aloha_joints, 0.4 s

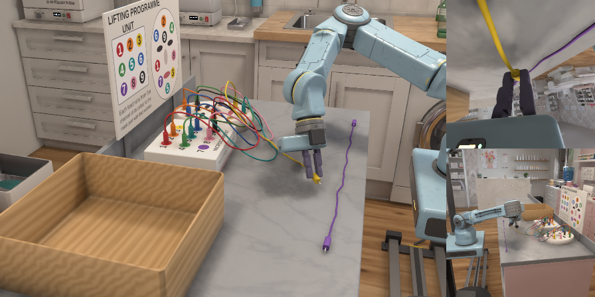R joints 37 72 81 124 -70 57 -63, 412 195 40, -27 46 -84, -87 -49 0, 11. Torso joints 506. Base. Camera 341 1142 554, 26 -86 -44, -96 -29 0
[0.641, 1.252, 1.422, 2.160, -1.214, 0.990, -1.099, 0.15, 0.506, 0.000, 0.000, 0.000]

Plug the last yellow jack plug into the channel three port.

[0.670, 1.037, 1.422, 2.241, -1.262, 0.814, -0.551, 0.00, 0.506, 0.000, 0.000, 0.000]
